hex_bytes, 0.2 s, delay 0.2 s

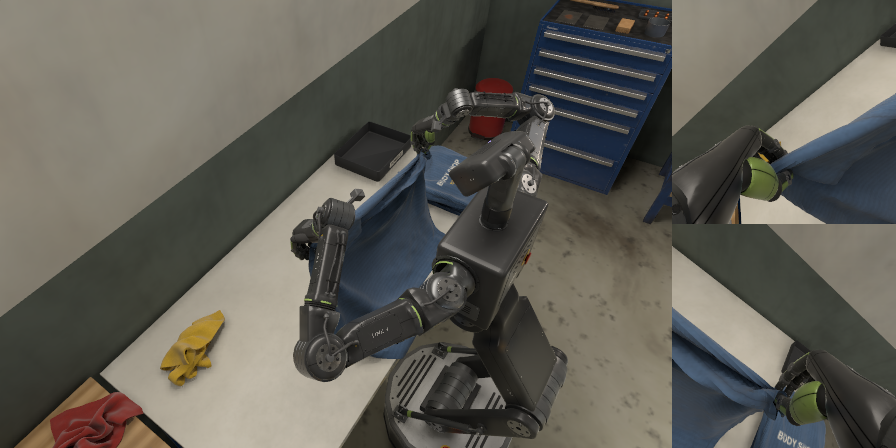R 231 943 1203, 5 100 -3, -80 6 59, 0, tips 16 43 122, 21 58 125, 4 58 125, -13 54 122, -28 55 109. L -102 909 765, 5 100 -3, 80 -5 -60, 0, tips 16 -43 122, 21 -58 125, 4 -58 124, -13 -54 122, -28 -57 109. Base. Camera 1294, -4 73 69, 100 6 0

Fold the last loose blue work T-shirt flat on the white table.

7F87F47FF800800800FFF80080080080080080080080080080080080080080080080980C7FB800800800FFF800800800800800800800800800800800800800800800835809800
